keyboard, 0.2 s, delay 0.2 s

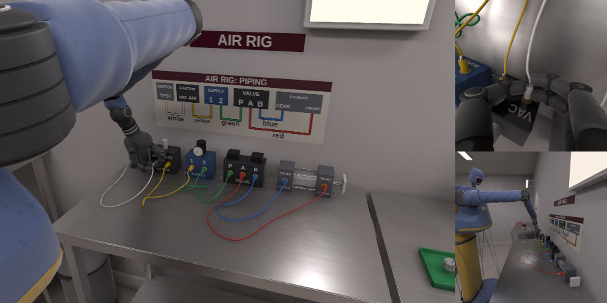R -295 596 1100, 33 93 16, -94 32 9, 5, tips 0 -19 158, 15 7 161, -15 9 160. Base. Camera 636, 1 43 90, 100 -1 0

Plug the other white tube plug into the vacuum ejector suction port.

> d2 f1 w5 x5
